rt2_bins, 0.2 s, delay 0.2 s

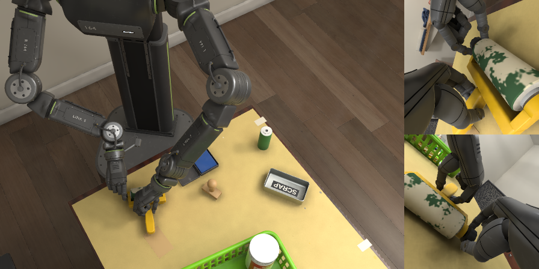R 500 81 773, 40 12 -91, 87 27 42, 8, tips 11 27 103, 12 59 105, 5 38 53, -8 35 47, -18 35 43. L 547 166 773, 37 12 -92, -29 96 0, 16, tips 12 -24 104, 18 -52 105, 5 -52 104, -8 -36 47, -19 -35 43. Base. Camera 1068 397 2107, -52 -6 -85, -14 99 1

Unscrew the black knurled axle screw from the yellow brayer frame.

0 128 128 128 128 128 128 218 128 126 128 128 129 128 128 128 128 128 128 128 128 128 128 128 128 128 128 128 128 251 128 128 128 128 128 128 128 128 128 128 128 128 128 128 128 128 128 128
